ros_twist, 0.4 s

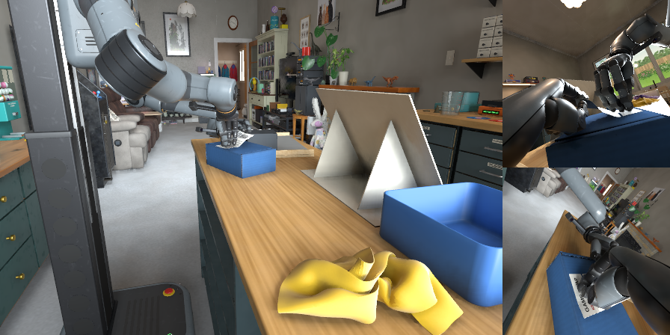R 372 -28 891, 6 18 -98, 28 94 19, 0, tips 15 46 121, 24 51 125, 6 50 124, -13 52 121. L 429 36 882, 9 -85 -52, -42 45 -79, 15, tips 26 -71 104, 29 -102 125, 6 -104 125, -13 -40 66. Base. Camera 194 -1040 1096, 25 93 -27, 97 -26 -1

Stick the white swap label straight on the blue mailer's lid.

right_twist: {linear: {x: 0.000, y: 0.000, z: 0.000}, angular: {x: 0.00, y: 0.00, z: 0.00}}
right_gripper: {position: 0.000}
right_thumb: {thumb_x: 0.000, thumb_y: 0.000, thumb_z: 0.000}
right_index: {index_x: 0.000, index_y: 0.000, index_z: 0.000}
right_middle: {middle_x: 0.000, middle_y: 0.000, middle_z: 0.000}
right_ring: {ring_x: 0.000, ring_y: 0.000, ring_z: 0.000}
left_twist: {linear: {x: 0.002, y: 0.009, z: -0.014}, angular: {x: 0.30, y: 0.10, z: 0.00}}
left_gripper: {position: 0.015}
left_thumb: {thumb_x: 0.000, thumb_y: 0.000, thumb_z: 0.000}
left_index: {index_x: 0.000, index_y: 0.000, index_z: 0.000}
left_middle: {middle_x: 0.000, middle_y: 0.000, middle_z: 0.000}
left_ring: {ring_x: 0.000, ring_y: 0.000, ring_z: 0.000}
cmd_vel: {linear: {x: 0.000, y: 0.000}, angular: {z: 0.000}}
